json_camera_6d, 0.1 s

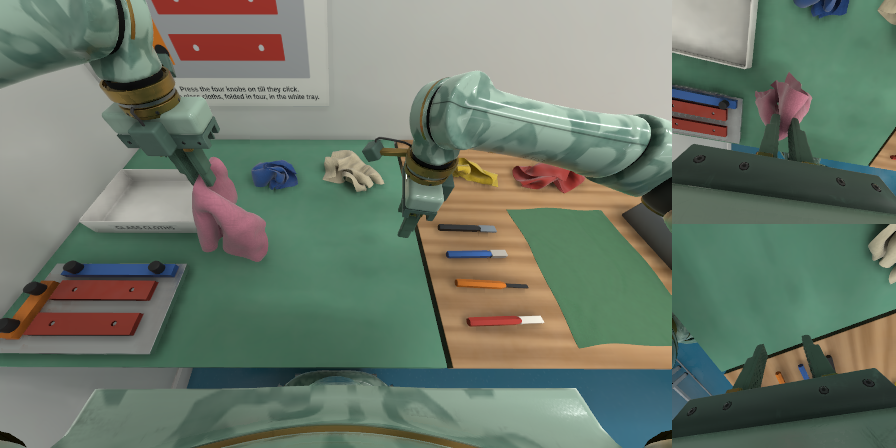R 133 -9 435, -1 58 82, 17 -80 57, 50. L -224 -78 374, 0 57 82, 100 1 -1, 13. Base. Head 0 55. Camera 1292, 0 -57 -82
{"right": {"position": [0.133, -0.009, 0.435], "rotation": [-0.985, -0.147, 0.090, 0.172, -0.803, 0.571], "gripper": 0.050}, "left": {"position": [-0.224, -0.078, 0.374], "rotation": [0.015, -0.819, 0.573, 1.000, 0.012, -0.009], "gripper": 0.013}, "base": [0.000, 0.000, 0.000], "head": [-0.001, 0.960]}

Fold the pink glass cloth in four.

{"right": {"position": [0.133, -0.009, 0.435], "rotation": [-0.985, -0.148, 0.090, 0.172, -0.803, 0.571], "gripper": 0.050}, "left": {"position": [-0.208, -0.067, 0.368], "rotation": [0.014, -0.818, 0.576, 1.000, 0.010, -0.010], "gripper": 0.011}, "base": [0.000, 0.000, 0.000], "head": [-0.004, 0.961]}
